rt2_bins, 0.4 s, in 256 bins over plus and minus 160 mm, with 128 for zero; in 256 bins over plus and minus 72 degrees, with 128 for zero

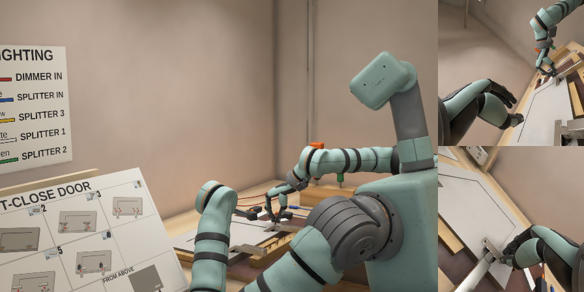R 556 -107 66, 7 2 -100, 95 29 7, 1, tips 12 31 105, 17 44 105, 3 47 106. L 514 130 135, 45 -41 -79, -58 54 -61, 22, tips 13 -22 104, 18 -56 105, 4 -57 106. Base. Camera -410 971 490, 74 -66 -15, -67 -74 -2

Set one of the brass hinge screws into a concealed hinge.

0 128 129 125 128 128 128 254 128 128 128 128 128 128 128 128 128 128 128 128 128 128 128 187 128 128 128 128 128 128 128 128 128 128 128 128
